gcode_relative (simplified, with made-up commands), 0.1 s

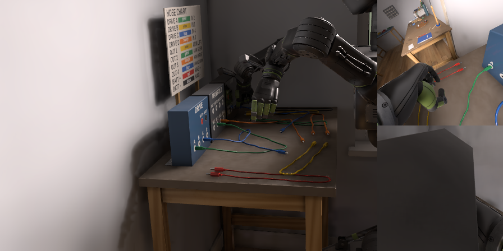R 578 -291 37, 18 5 -98, 2 -100 -4, 8, tips 17 30 107, 18 64 108, 6 44 74, -10 40 66, -22 39 60. L 399 283 137, 24 0 -97, 1 -100 0, 9, tips 18 -30 107, 18 -64 108, 7 -43 74, -10 -40 66, -21 -39 59. Base. Camera 142 1651 504, 32 -91 -26, -95 -31 -7

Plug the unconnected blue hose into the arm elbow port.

T1 G91 G1 X0.0 Y0.0 Z0.0 A0.0 B0.0 C0.0 S1.3
T2 G91 G1 X0.0 Y0.0 Z0.0 A0.0 B0.0 C0.0 S9.0
